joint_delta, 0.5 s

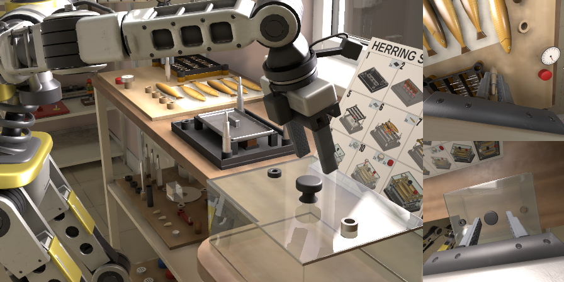R joints 116 58 -115 44 -67 84 -39, 536 -537 203, 28 12 -95, 39 -92 0, 55. L joints 86 101 -87 100 -90 89 -98, 302 543 82, 0 0 -100, -99 13 0, 17. Torso joints 400. Base. Camera 365 -1313 539, 3 93 -37, 100 -5 -3

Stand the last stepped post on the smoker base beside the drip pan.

R500500500500500500500500 L510501530507505539506484 B500500500
